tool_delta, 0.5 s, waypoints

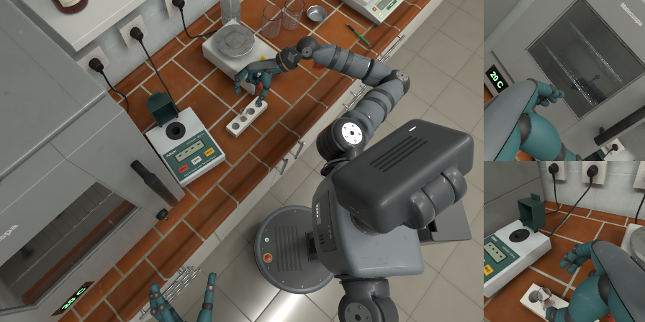R 29 837 509, -33 77 -55, -86 0 51, 59, tips 15 10 124, 23 84 125, 6 84 125, -10 40 66, -22 39 60. L -111 676 -31, -19 1 98, 98 5 18, 96, tips 15 12 123, 21 -106 124, 4 -106 125, -13 -107 122, -28 -104 102. Camera 958, 1 94 33, 100 -1 0

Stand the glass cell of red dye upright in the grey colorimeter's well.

R496498545500500500484t500509500i500491500m500491500r500500499l501500500 L500500500
